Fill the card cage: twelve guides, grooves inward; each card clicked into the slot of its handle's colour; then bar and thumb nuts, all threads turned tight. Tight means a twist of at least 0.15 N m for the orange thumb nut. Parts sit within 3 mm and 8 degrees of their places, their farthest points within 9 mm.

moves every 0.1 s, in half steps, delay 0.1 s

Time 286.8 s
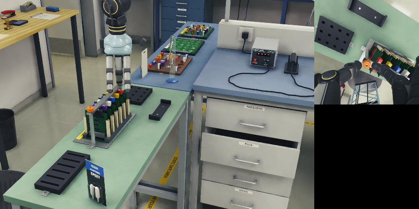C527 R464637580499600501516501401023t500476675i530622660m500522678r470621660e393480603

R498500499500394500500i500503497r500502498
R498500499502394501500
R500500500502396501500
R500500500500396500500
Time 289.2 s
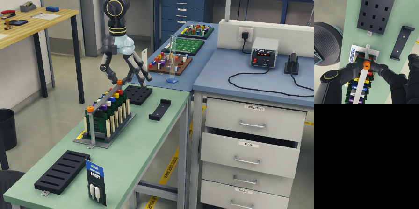C527 R464639580498600500599502485013t500481675i530606671m500517677r470597675e394478586

Ri500499500
hold
Rt500526488i500497501m500461479
Ri500495502
R500496500i500494503m500462479
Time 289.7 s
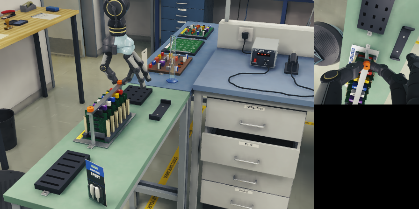C527 R464639580498600500599502486013t500481675i530603672m500517677r470595676e394478586

Rt500525488i500494503
Ri500495502m500463480
hold
Rt500519492i500499500m500472487
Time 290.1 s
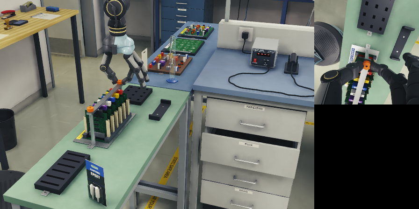C527 R464639580498600500599502486013t500481675i530596676m500517677r470595676e394478586

Rt500506498i500502500m500490497
R500496500t500499500i500502499m500499500
Rm500500499
Rt500500499m500500499
R498498499t500500499m500500499
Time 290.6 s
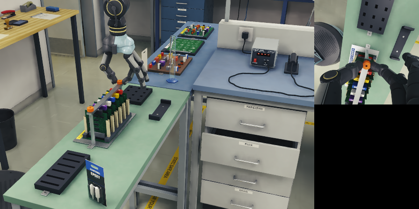C527 R464638580498600500599502485017t500478675i530596676m500519678r470595676e394478586

R498496499
R500484500t500496500i500502499m500504500r500502499
R500468500t500491500i500515492m500510500r500515492
R500444500t500488501i500520488m500513501r500517491
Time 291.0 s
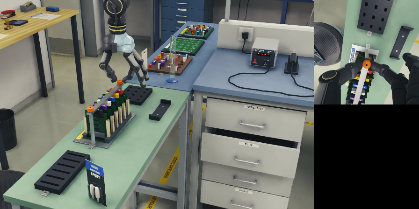C527 R464636580498600500599502485021t500477675i530597675m500521677r470596675e393477586

R498426499t500486501i500519488m500513501r500516490
R500430500t500486501i500514490m500512501r500515489
R500446500i500510493m500509500r500513490
R502466501i500506495r500509493
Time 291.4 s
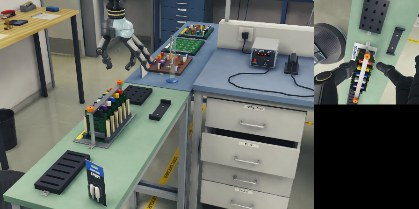C527 R464622580498600500599502485051t500462676i530620661m500536678r470617663e384472585

R500480500r500505496
R500490500i500501499
Ri500504496
Rr500501499
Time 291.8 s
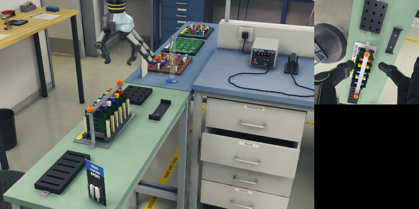C527 R464618580498600500599502485059t500458676i530621660m500540678r470624658e381470585

Ri500504496
Ri500504496
hold
R500502500
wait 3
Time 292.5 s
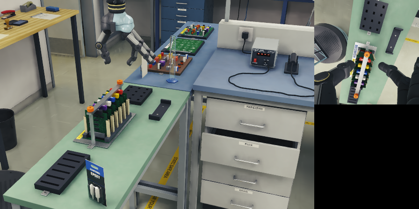C527 R464619580498600500599502485059t500458676i530622659m500540678r470624657e381470585

hold
hold
hold
hold
